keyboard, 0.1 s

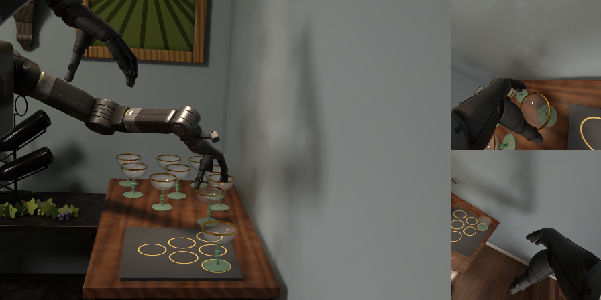R -233 140 1087, 0 100 0, 100 0 4, 96, tips 15 -12 123, 21 106 124, 4 106 125, -13 107 122, -28 104 102. L -11 508 1641, 1 100 0, -68 0 -74, 96, tips 15 13 123, 24 -106 124, 6 -106 125, -10 -40 66, -21 -39 59. Camera 641, 2 24 97, 100 -6 0

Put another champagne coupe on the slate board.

L> f8
